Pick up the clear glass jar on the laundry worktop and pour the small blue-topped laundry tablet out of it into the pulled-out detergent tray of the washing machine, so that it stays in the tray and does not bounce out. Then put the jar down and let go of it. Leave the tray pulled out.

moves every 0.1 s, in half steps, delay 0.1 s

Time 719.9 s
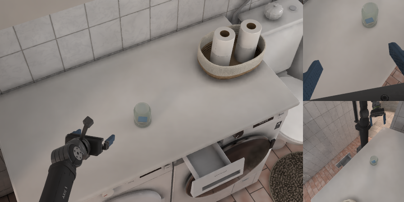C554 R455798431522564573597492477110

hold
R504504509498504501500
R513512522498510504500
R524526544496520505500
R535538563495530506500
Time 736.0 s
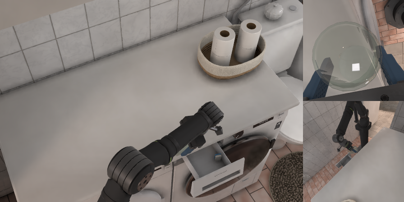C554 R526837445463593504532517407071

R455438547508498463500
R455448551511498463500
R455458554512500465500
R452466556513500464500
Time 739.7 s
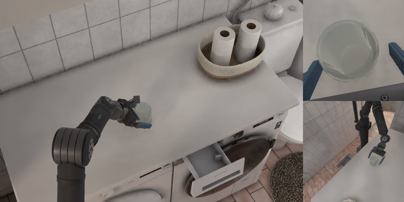C554 R491851487558573535552500415110

R452428470492500513500
R452426470487500519500
R455422471486500522500
R458424476488500521500
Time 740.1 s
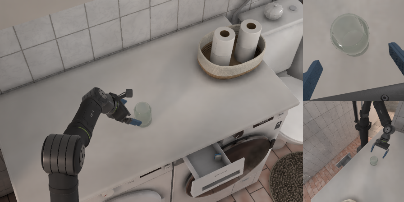C554 R481836480550581530552500415110

R471444484490500514500
R484464492
R493482497
hold
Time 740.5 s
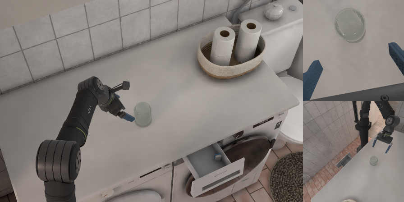C554 R475825477543586526552500415110

R500500500
hold
hold
hold
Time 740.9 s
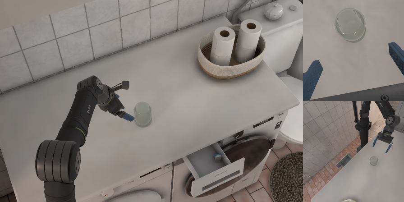C554 R475825477543586526552500415110

hold
hold
hold
hold
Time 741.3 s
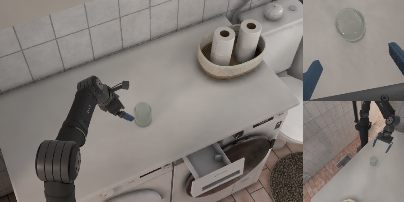C554 R475825477543586526552500415110

done
